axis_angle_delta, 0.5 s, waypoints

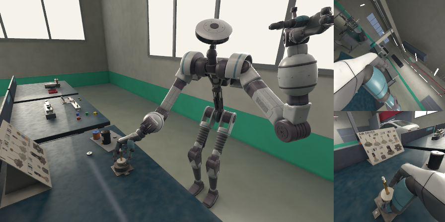R 838 -116 59, 57 30 -77, 45 -89 -1, 37, tips 22 17 153, 22 94 155, 9 54 81. L 557 523 741, 94 -35 -2, -35 -93 -13, 119, tips 21 13 152, 30 -130 154, 6 -130 154. Base. Camera 1276 626 667, -69 -63 -35, -67 74 0

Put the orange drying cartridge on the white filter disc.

right gripper: 6.5; thumb: 0.0 -1.8 0.0; index: 0.0 2.1 0.0; middle: 0.0 0.0 1.2
base: 0.0 0.0 0.0
